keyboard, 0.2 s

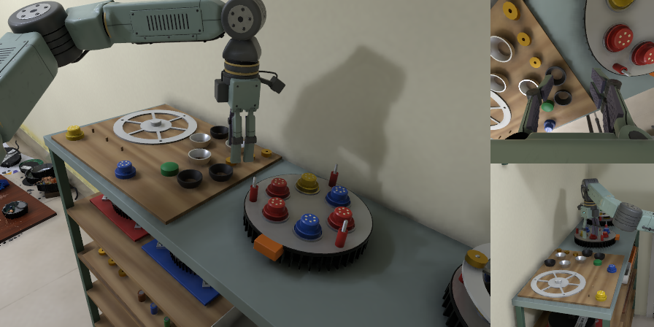R 5 325 628, 1 100 0, 26 0 -96, 65. Base. Camera 433, 3 50 86, 100 -7 0

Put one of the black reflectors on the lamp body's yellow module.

> a20 f19 w23 e1
